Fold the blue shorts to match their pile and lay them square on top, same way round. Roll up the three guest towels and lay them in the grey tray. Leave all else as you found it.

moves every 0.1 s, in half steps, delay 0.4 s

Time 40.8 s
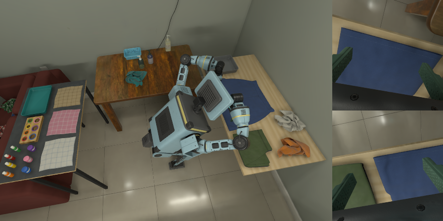C557 R616801435499600499480500598110e616774363 L609821538500600500480500598110e537771566

hold
R510494496500500497500 L501480513502494496500
R526484490501500492500 L504450531506484492500
R533476487502500487500 L504432544506478489500
R535474485504500486500 L504428544508478488500
R536474487504500489500 L504428547508478488500
R536476487504500489500 L504428547508478488500
R538476485502500487500 L506428546508478488500
R536474484501500486500 L504428544508478488500
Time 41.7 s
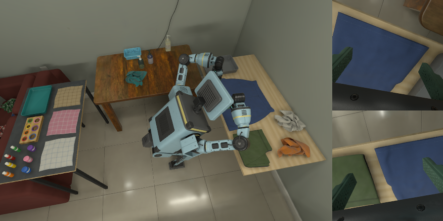C557 R621798433506600501480501598110e616773362 L610810545506600504468498595110e534769565

R535474485504500486500 L503428546509478486500
R536474487504500486500 L504428547509476486500
R536474487502500487500e491490490 L504428547509476489500
R536476487502500487500 L504428547509478489500
R536476487502500487500 L504426547508478488500
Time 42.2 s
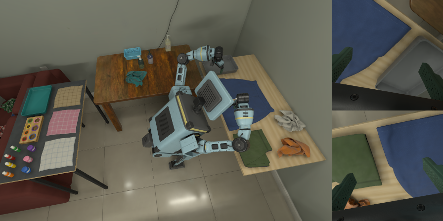C557 R631791430518598503480500598110e614772359 L611790557516598513449497586110e531763562

R535476485502500487500 L504428547508478488500
R535474485502500487500 L504428547508478488500
R536474484502500487500 L501428547509478486500
R528482489502500490500 L501448534508484491500
R512492495 L502476514504492496500
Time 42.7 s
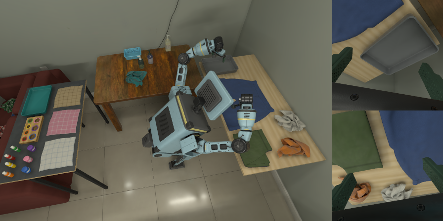C557 R641784426529595506479500598110e613770357 L612769570523594525431498572110e532757555

hold
hold
R500502497500502500500 L496502501500498500500
R507506481499510496500 L484506509503486500500
R515512460499520490500 L471510515504474499500
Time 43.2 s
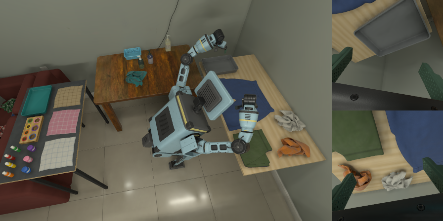C557 R648779423537593508479500598110e612770356 L613756579526591533421500562110e537753549

R519514449498526489500 L464512516504468499500
R517514447498526489500 L462512515504468499500
R516514449498524489500 L464512516506468500500
R516514449495524488500e487504467 L464512516506466500500
R516512449495526488500 L464512516504468499500
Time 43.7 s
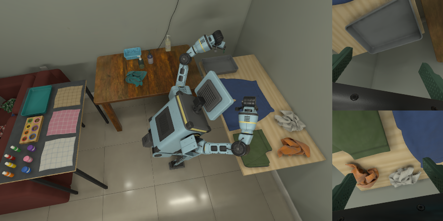C557 R650781417542591503490501599110e611771352 L608758581522590538414499551110e534752550

R516512449498526489500 L462512515504468499500
R516514449498524489500 L462512515506468500500
R516514449498524489500 L464512513506468500500
R516514449498526489500 L462512515504468499500
R516512449496526490500 L461512516504468499500
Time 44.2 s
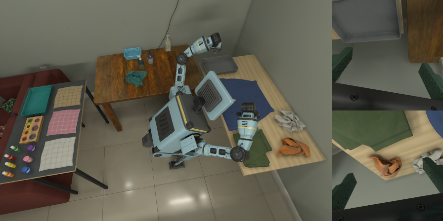C557 R655784403551585489514504599110e609773343 L598761586509587548402498521110e528753551

R516512449496524490500 L462512515506468500500
R514514450498524489500 L464512513506468500500
R515514447498526489500 L464512513506468500500
R515512447496526490500e488506481 L461512513504466499500
R513512448497524487500e488506481 L461512513504466499500e490498495
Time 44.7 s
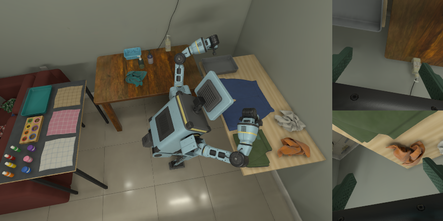C557 R660788389555579474538504593110e607776336 L587765590493585552400498490110e523753552

R513512454498522489500e493508483 L465510512504470502500e491492490
R509510471498514494500e496504490 L480504507503482500500e493492493
R505504490 L494502502
hold
hold
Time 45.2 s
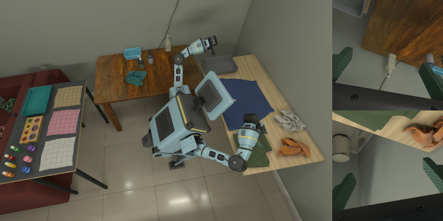C557 R664792373556571458560500580110e604780329 L576768594475582552410500457110e519752551

hold
hold
R499496501 L500496500
R497486500e497486500 L497488500e499490499
R496472498501500499500e494474500 L497476500e496476501
R496460498e494464500 L497462500e496462501
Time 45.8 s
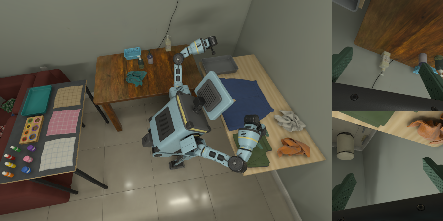C557 R665793372556571456562500579110e604780329 L575768594474582551411500455110e519752551

R499454499e496458504 L499454499e497456500
R500448500e497456505 L499448499501500499500e502454496
R501452501e498460507 L500450500e502458496
R500458500e497462505 L500458500500500500500e503460497
R500460500e497464503 L500462500e501460499
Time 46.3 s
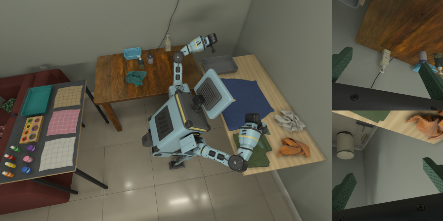C557 R664785372556571457562499579110e603775329 L574761594475582551411500455110e519747551

R500460500e497464503 L501460501e501460499
R500460500e497462503 L501458501e501460499
R500460500e497462503 L500460500e501460499
R501460501e497462503 L500462500e500462497
R501462501e498464504 L500462500e501462499
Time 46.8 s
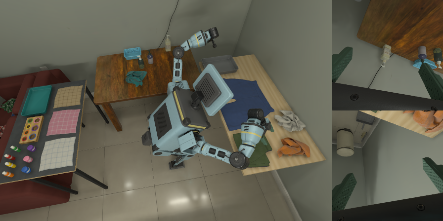C557 R664772372556571457562499579110e602763330 L574749594475582551411501455110e519735550

R501460499e498464504 L500460500e501462499
R501460499e497462503 L503460500e503462497
R500460500e497462503 L503460500e503462497
R500462500e498464504 L501462501e501462499
R501466501e500466503 L500464500e500462500
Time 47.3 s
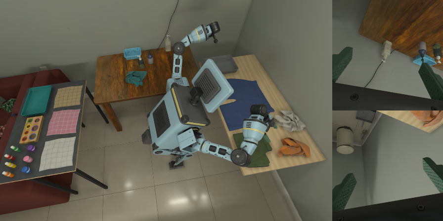C557 R664760372556571457562499579110e601751331 L574736594475582551411501455110e519722549

R503474500e500468500 L503474500e499464501
R501488499e500480500 L503486500e500478503
R501498499 L503498500499500501500
R500502500499500501500
R500498500
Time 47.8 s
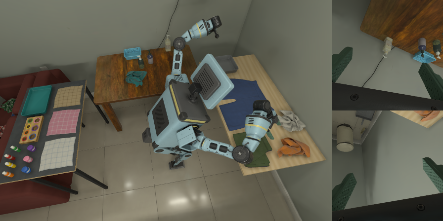C557 R664751372556571457562499579110e601743332 L575727594475582551411501455110e520714549

hold
hold
R492512485501512499500e492492494 L485516498500488500500e489498499
R485528471503526500500e485486489 L473534494500474500500e482496497
R482532465501528501500e482484489 L469540492500470497500e480498499
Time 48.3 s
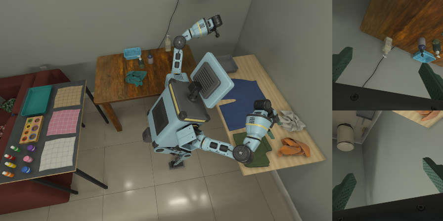C557 R665750372556571456562500579110e601741332 L575726594474582551411500455110e520711549

R482532465501528501500e484486490 L468540491500470497500e482498500
R481534466501528501500e485488492 L468542491499470499500e484500500
R481534466501528501500e486488493 L471542491497470500500e487500501
R481534466501528501500e488490492 L471542491500470500500e487502503
R482532468501528501500e489492494 L469540490500470500500e486504505
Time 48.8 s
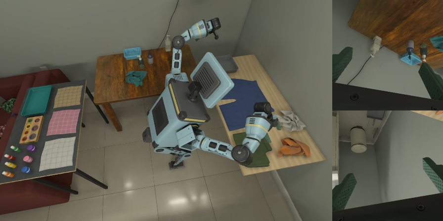C557 R662756366547571448574499567110e598738330 L570733593466582546420501440110e517711549

R482532468501528501500e490494495 L468540491499470499500e484504506
R482532468501528499500e490494495 L471540491499470499500
R482534468500528500500e492496494 L471542491499470499500
R482534468501528501500e495498494 L471542491499470499500
R481532469501528501500e495500494 L472540490499470499500
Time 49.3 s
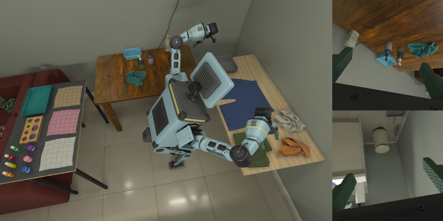C557 R656765356531572438590500544110e594736328 L561745590455583534441501419110e513711550

R481534469501528501500e495502494 L472542490499470499500
R481532469501528501500e496504493 L472540490499472499500
R484530469503526500500e496504493 L474538491499472499500
R490520482501516501500 L482524495500482500500
R496506496500506500500
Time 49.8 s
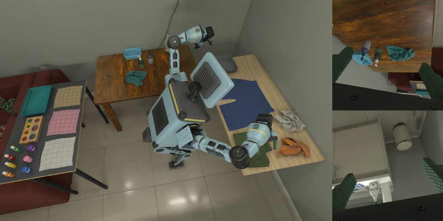C557 R651775347513573433598500519110e593735326 L553757587448583519467501406110e508713552

hold
hold
hold
L500500500
L497504503497504500500
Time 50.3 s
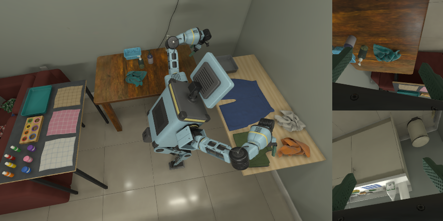C557 R648780342502573432600500503110e592736325 L548763586446584510482501402110e505716554

L494508505493506498500
L490514506489508496500
L487520509486510496500e482512510
L485526510483514496500e481514512
L484530509479518494500
L484536509478522493500
L484542509475526493500
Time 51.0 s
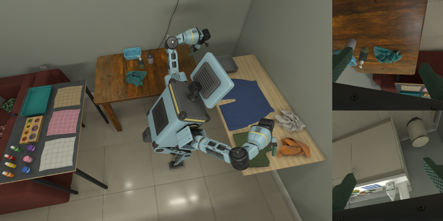C557 R648780342502573432600500503110e592736325 L547765587448585508478496402110e503718556

L485548508471530491500
L490554506469532490500e473544527
L494560502470536487500
L500566497467542484500
L506568492466548482500
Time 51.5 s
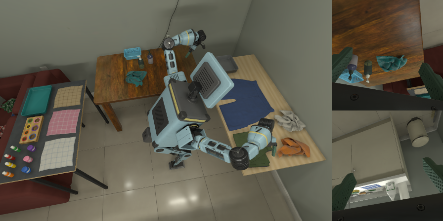C557 R648780342502573432600500503110e592735325 L543774589454589500460479411110e496725561

L515570487464552481500e490570531
L527572479466556479500e495576531
L534572472466560477500e504576529
L543570464465566475500e510574526
L552564457468570472500e522576525
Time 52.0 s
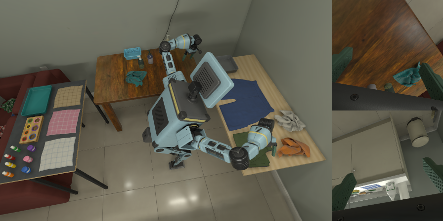C557 R648780342502573432600500503110e592735325 L542791589464592487427463442110e489739569

L561560449469574471500e534574523
L567554440471576470500e541570520
L572546434474580467500e550564517
L578534428475582466500e559560512
L580526421477586465500e567554510
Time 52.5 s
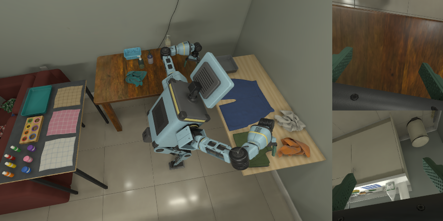C557 R648780342502573432600500503110e592735325 L552810580474593475403475507110e491761577

L579518417482586465500e573542505
L576508411485588465500e575530500
L572500410485588465500e581522495
L565494408487588467500e578512492
L557490410491586468500e582506487
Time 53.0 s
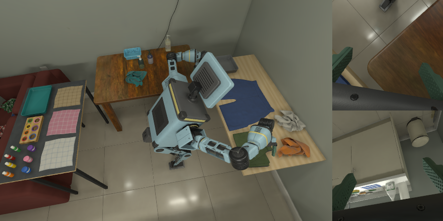C557 R648780342502573432600500503110e592735325 L573822562481593469436512576110e506778581

L549488411493584471500e579500484
L545484412495584473500e575490482
L538482416497582473500e574482478
L532482421500578476500e571478475
L524482428503574479500e561474475
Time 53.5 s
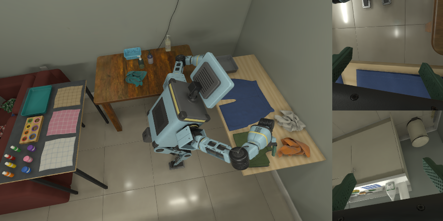C557 R648780342502573432600500503110e592736325 L591822537485595471520531593110e528784579

L520482432504572480500e558472472
L515482439504566483500e553472472
L512484444505562485500e546468473
L509484450507558486500e541462471
L504488456508552488500e534468475
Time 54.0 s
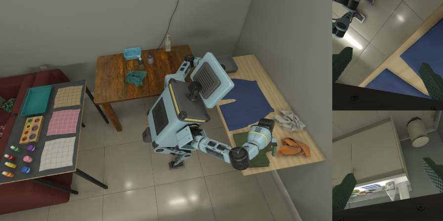C557 R648780342502573432600500503110e592735325 L601817514489597480585520550110e549779573

L504490462508546491500e530472476
L503492468508542491500e525472478
L503492473506536492500e521476481
L500496479506530495500e515482484
L500494484504524496500e514480482
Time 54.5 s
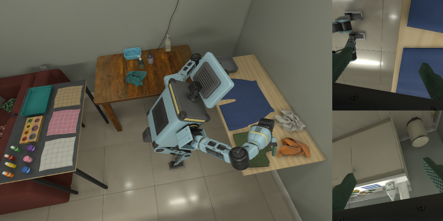C557 R648780342502573432600500503110e592736325 L604813499495599491600505494110e561770565

L499496487504518499500e511486488
L501496492503510497500e506488492
L500500497501504499500
L500500500500502500500
hold
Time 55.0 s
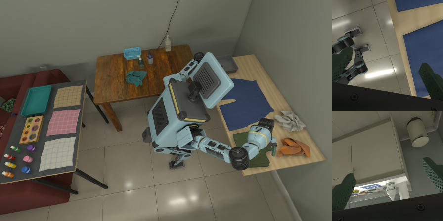C557 R648780342502573432600500503110e592736325 L605811492499600498593500462110e567764560

hold
R506506513504502499497 L500500500500500500497
R512512529507504499493e519508515 L500500500500500500493
R516514539510506499500
R520516544511506498495 L500500500500500500488
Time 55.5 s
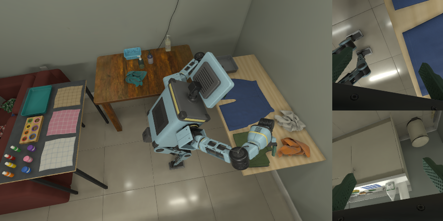C557 R648780342502573432600500503110e592735325 L605811491500600500590500457110e568762559

R521518548513508497500 L500500500
R522520552513508497495 L500500500500500500483
R525522558516508497500
R526524563517510495494 L500500500500500500494
R527524564517510495500
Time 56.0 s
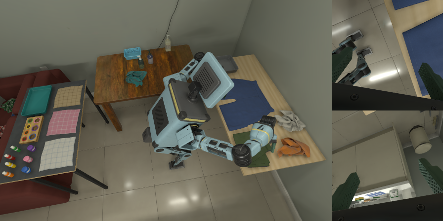C557 R652783351500579438600498498098e597736329 L605811491500600500590500457110e568762559

R530526567517510495493 L500500500500500500493
R530526570519510497500
R531526571519510497494 L500502500500500500494
R531528571520510496500
R531528574519512494493e523514547 L500500500500500500493
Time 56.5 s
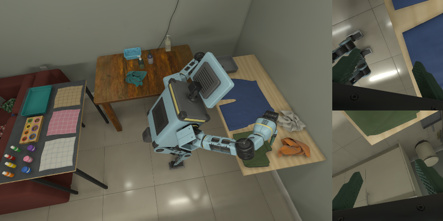C557 R659790368498587451599496488081e604739339 L605811491500600500590500457081e568762559

R531526574517512495500e521514551
R531526571519510497494e521520548 L500500500500500500494
R531526569520510496500e519522542
R530526567519510494495 L500500500500500500495
R528522566517510495500
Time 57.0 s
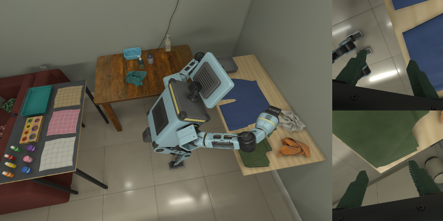C557 R668797388497594467597495477067e612743352 L605811491500600500590500457067e568762559

R529522563516510497495 L500500500500500500495
R526522560516508497500
R524520554513508497496 L500500500500500500496
R522516550513508497500
R520516547513506497497 L500500500500500500497
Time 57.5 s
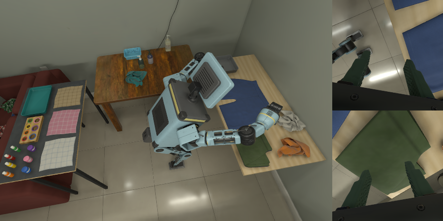C557 R676804407497599484594497466051e617749365 L605811491500600500590500457051e568762559

R517514541510506496500
R515512532509506498500
R509508519
R502502506
hold
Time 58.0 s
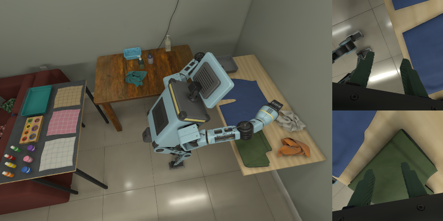C557 R682810423499600498591500459044e619756379 L605811491500600500590500457044e568762559

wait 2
B501500501
B506501507
L501500501 B515502519
B526503532
B536505545
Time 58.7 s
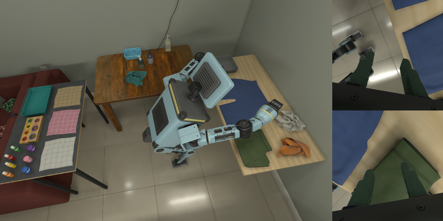C557 R683811425500600500591500458044e620758381 L605811491500600500590500457044e568762559

R505504503 B545507555
B552508564
B557509569
B559510573
B559511574
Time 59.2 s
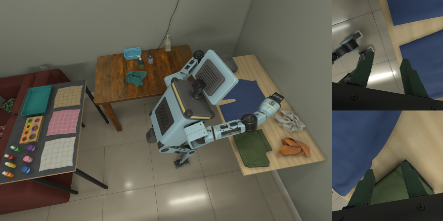C557 R693810444500600500594500466044e634758395 L609811503500600500594500466044e566762567

B558510573
B554509567
B549508561
B542507552
B533505542
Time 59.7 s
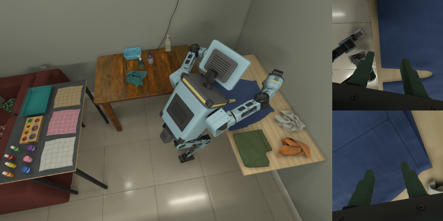C557 R713811514500600500600500495044e673758454 L615811545500600500600500495044e554762596

B523503530
B513502516
hold
hold
hold
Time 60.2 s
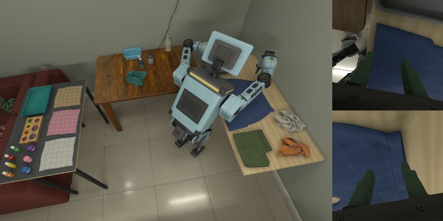C557 R714811563500600499599500515044e686758493 L612811575500600500599500515044e543763610

hold
hold
hold
hold
R500512497 L500512500
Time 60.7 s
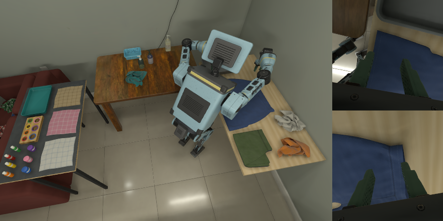C557 R713810567500600500599500517044e686758494 L611811576500600500599500517044e542762611

R500528497 L501528499
R502540496 L501538499
R502544496 L501542499
R502548493 L500550497
R502554493 L500554497
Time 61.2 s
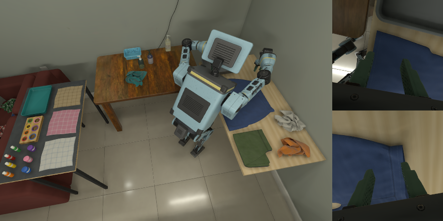C557 R713811567500600500599500517044e687758494 L611812576500600500599500517044e542763611

R503556495500502500500 L501556499
R500558494 L503556497500502500500e506520500
R502556493 L502556496
R502556493 L502554496
R502550496 L501550499
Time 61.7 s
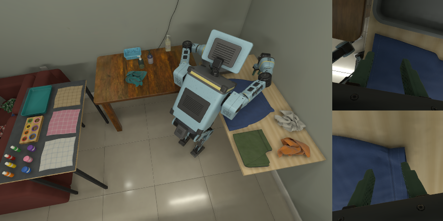C557 R714824565500600500599500517044e690763492 L611824576500600500599500517044e543770612

R502546496 L501546499
R500538494 L501538499
R500532494 L501530499
R501516499 L500518500
R500506500 L500506500
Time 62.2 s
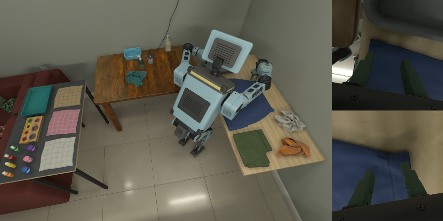C557 R714840564500600500599500516044e691771491 L612840575499600500599501516044e545777612

hold
hold
hold
R500502500 L500502500
R500504500 L500504500
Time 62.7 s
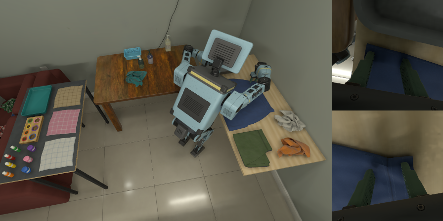C557 R714846563500600500599500516044e692774491 L612846575500600500599500516044e545781611

R500506500 L500506500
R500506500 L500506500
R500506500 L500506500
R500506500 L500506500
R500506500 L500506500
R500506500 L500506500
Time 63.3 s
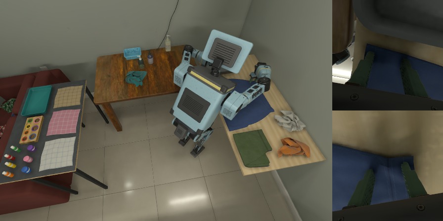C557 R714847563500600500599500516044e692775491 L612847575500600500599500516044e545781611

R500506500 L500506500
R500506500 L500506500
R500508500 L500506500
R500508500
hold
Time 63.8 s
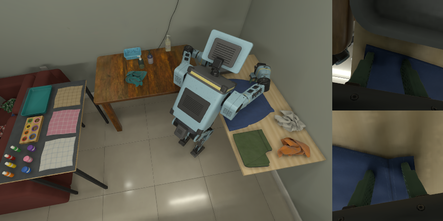C557 R714849563500600500599500516044e692776491 L612849575500600500599500516044e545782611

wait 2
R500506500 L500506500
hold
R500508500
R500508500500500500494 L501506501500500500494
R497508500 L503506500
R496508498500500500494 L504506502500500500494
R494508500 L504506502
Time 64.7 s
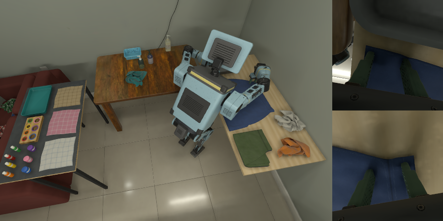C557 R714850563500600500599500516044e692776491 L612849575500600500599500516044e545782611

R494506500500500503494 L504506502500500500494
R494508500 L505506503
R496508498499500501494 L505506503500500500494
R493508498 L504506502
R493508498500500500494 L504506502501500499494
